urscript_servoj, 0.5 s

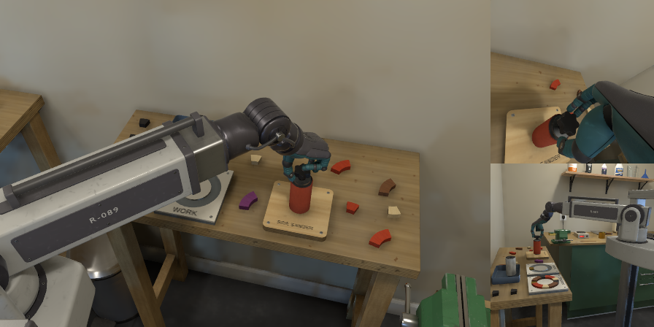R joints 60 92 39 2 -55 -3, 377 -534 148, -1 1 -100, 54 -84 -1, 43, tips 15 18 122, 23 76 123, 6 77 123, -9 31 78, -18 32 69. Torso joints 715. Base. Camera -318 -426 883, 70 2 -71, 0 -100 -2
servoj([1.0486, 1.5998, 0.039, 0.0277, -0.9681, -0.0609])
rq_move(137)
set_thumb([0.015, 0.018, 0.122])
set_index([0.023, 0.076, 0.123])
set_middle([0.006, 0.077, 0.123])
set_ring([-0.009, 0.031, 0.078])
set_little([-0.018, 0.032, 0.069])
set_torso([0.715])
set_base([0.000, 0.000, 0.0000])

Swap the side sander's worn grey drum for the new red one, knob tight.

servoj([1.1882, 1.5959, 0.106, 0.5969, -1.3356, -1.1964])
rq_move(167)
set_thumb([0.015, 0.024, 0.122])
set_index([0.023, 0.071, 0.123])
set_middle([0.006, 0.071, 0.123])
set_little([-0.018, 0.032, 0.071])
set_base([0.000, 0.000, -0.0004])
